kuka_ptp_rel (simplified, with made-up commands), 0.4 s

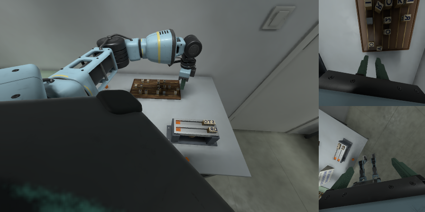R joints 147 35 -73 101 -58 115 -102, 402 -158 394, 0 0 -100, 0 -100 0, 110. L joints 113 49 -84 85 86 -90 156, 577 328 80, 0 0 -100, 87 50 0, 22. Torso joints 380. Base. Head 50 51. Camera 173 58 477, 41 48 -78, 76 -65 0

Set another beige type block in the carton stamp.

R: PTP_REL {A1 -0.07, A2 0.03, A3 -0.03, A4 0.07, A5 -0.02, A6 -0.06, A7 0.01}
L: PTP_REL {A1 -1.61, A2 -0.32, A3 -0.95, A4 -5.10, A5 -0.77, A6 2.58, A7 5.75}
